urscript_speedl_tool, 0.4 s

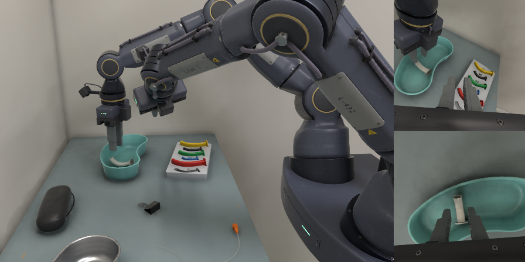R -223 386 946, 0 100 0, 23 0 97, 27. L -92 260 864, -12 62 78, 91 -25 34, 12. Camera 453, 0 34 94, 100 -1 0

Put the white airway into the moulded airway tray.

speedl(in_tool([0.005, -0.003, 0.058, 0.00, 0.00, -0.13]), a=5) # right
rq_move(193) # right
speedl(in_tool([0.000, 0.000, 0.001, 0.00, 0.00, 0.00]), a=5) # left
rq_move(226) # left
